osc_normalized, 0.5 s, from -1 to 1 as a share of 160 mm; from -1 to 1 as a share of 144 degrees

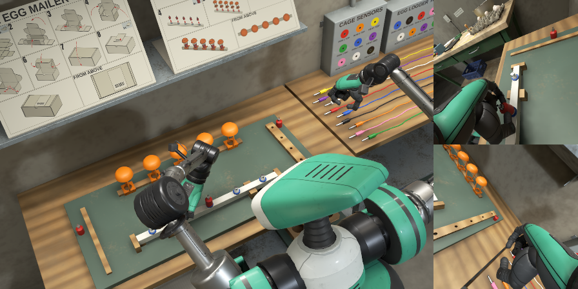R 531 -397 183, 1 1 -100, 90 43 1, 10, tips 17 30 106, 18 65 108, 6 44 74, -10 40 66, -21 39 60. L 497 207 74, 9 6 -99, 48 -88 -1, 8, tips 18 -30 106, 18 -62 108, 6 -45 63, -10 -42 56, -22 -42 51. Base. Camera -423 447 1306, 65 -27 -71, -46 -88 -9

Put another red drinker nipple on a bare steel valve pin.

[0.000, 0.000, 0.000, 0.000, 0.000, 0.000, 0.80, 0.000, 0.000, 0.000, 0.000, 0.000, 0.000, 0.000, 0.000, 0.000, 0.000, 0.000, 0.000, 0.000, 0.000, 0.000, -0.001, 0.004, -0.028, -0.014, 0.025, 0.001, 1.00, -0.007, 0.001, 0.004, 0.002, 0.005, -0.007, 0.000, 0.000, 0.000, 0.003, -0.007, -0.004, 0.000, 0.000, 0.000, 0.000, 0.000, 0.000]
